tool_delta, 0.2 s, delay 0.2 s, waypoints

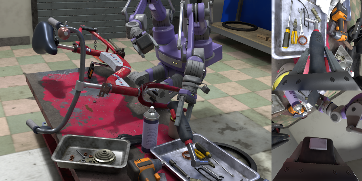R 85 440 1425, 32 12 -94, 82 -54 21, 62. L 223 679 1219, -20 82 -54, -65 -52 -55, 53. Camera 815, 2 40 91, 100 -6 0

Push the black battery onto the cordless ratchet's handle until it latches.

R499501499500501499490 L489501466493500482490
